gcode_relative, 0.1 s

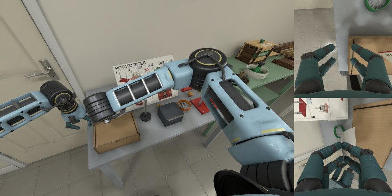R 505 2 205, 64 -3 -77, -77 3 -64, 0, tips 19 -8 129, 19 3 129, -19 8 129, -19 -4 129. L 533 133 141, 17 -1 -98, -5 -100 0, 36, tips 19 26 131, 19 -26 131, -19 -26 131, -19 26 131. Base. Head -22 44. Camera 131 -30 607, 67 -27 -70, -37 -93 0

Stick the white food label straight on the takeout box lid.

T1 G91 G1 X-0.2 Y-0.5 Z0.0
T2 G91 G1 X0.0 Y0.0 Z0.0 A0.0 B0.0 C0.0 S36.0
